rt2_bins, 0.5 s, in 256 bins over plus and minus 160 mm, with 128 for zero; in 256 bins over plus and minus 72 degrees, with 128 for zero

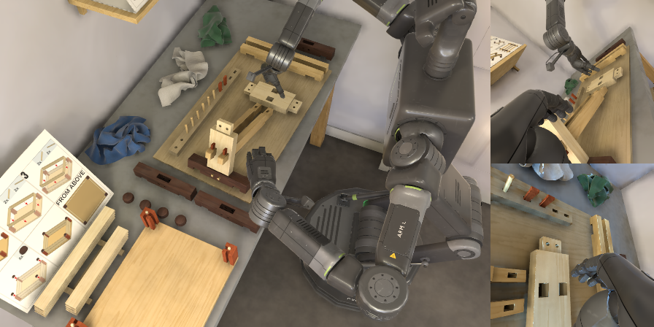R 441 -178 109, -26 -2 -97, 63 -76 -15, 89, tips 15 -5 125, 21 99 126, 4 99 125, -13 99 122, -28 99 105. L 390 233 192, 24 -38 -89, -17 89 -42, 92, tips 15 7 124, 21 -100 125, 5 -100 125, -12 -101 122, -27 -99 105. Base. Camera 245 868 1223, 16 -53 -83, -97 -25 -3

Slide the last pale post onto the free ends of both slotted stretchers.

0 134 117 114 121 124 73 19 128 128 128 128 128 128 128 128 128 128 128 128 128 128 128 128 128 128 128 128 128 11 128 128 128 128 128 128 128 128 128 128 128 128 128 128 128 128 128 128
